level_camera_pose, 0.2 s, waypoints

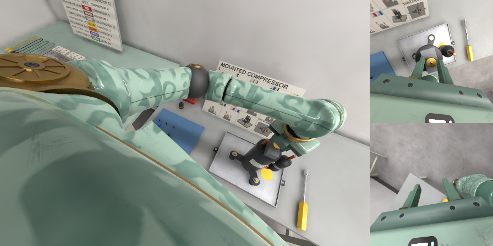R 579 428 -209, 9 93 -35, -96 -1 -28, 55. L 320 461 194, 21 97 12, 51 0 -86, 32. Base. Head 44 59. Camera 748, 0 86 51, 100 0 0
R645607198509593465404499472055 L580615299521597512551500414032 B500500500 E500500

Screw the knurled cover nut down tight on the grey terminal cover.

R645607198509593464404499473055 L580614299506600504551500414032 B500501500 E499500
